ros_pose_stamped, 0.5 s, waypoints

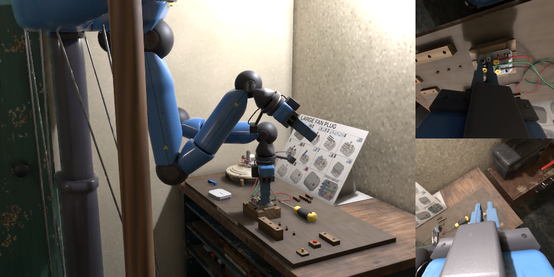R 463 -406 348, 70 -32 -64, -42 -91 0, 14. L 459 -176 85, 0 0 -100, 43 90 0, 11. Base. Camera -318 -1448 638, 40 89 -23, 91 -41 -2
right_pose: {position: {x: 0.4625, y: -0.4058, z: 0.3476}, orientation: {x: 0.884, y: -0.197, z: 0.414, w: 0.091}}
right_gripper: {position: 0.0141}
left_pose: {position: {x: 0.4593, y: -0.1762, z: 0.0850}, orientation: {x: -0.218, y: -0.976, z: -0.001, w: 0.002}}
left_gripper: {position: 0.0107}
base: {forward: 0.0000, left: 0.0000, turn_left: 0.000}

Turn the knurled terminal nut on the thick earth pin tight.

right_pose: {position: {x: 0.4626, y: -0.4060, z: 0.3475}, orientation: {x: 0.884, y: -0.197, z: 0.414, w: 0.091}}
left_pose: {position: {x: 0.4598, y: -0.1768, z: 0.0856}, orientation: {x: 0.156, y: -0.988, z: 0.001, w: 0.001}}
left_gripper: {position: 0.0257}
base: {forward: -0.0001, left: 0.0000, turn_left: 0.000}
